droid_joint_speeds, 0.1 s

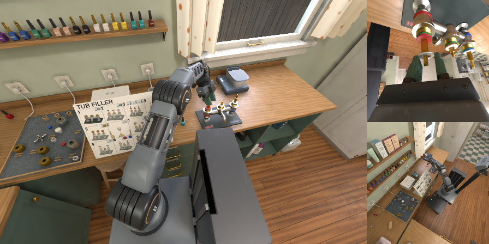R joints 115 56 55 -29 80 -64, -266 -484 174, -37 35 -86, -68 -73 -1, 30. Torso joints 579. Base. Head -95 52. Camera -66 91 740, -5 -61 -79, -100 9 0

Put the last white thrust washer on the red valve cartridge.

[-0.02, -0.20, 0.41, -0.16, -0.48, -0.40, 0.71, 0.000, 0.000, 0.000, 0.00, 0.00, 0.00]
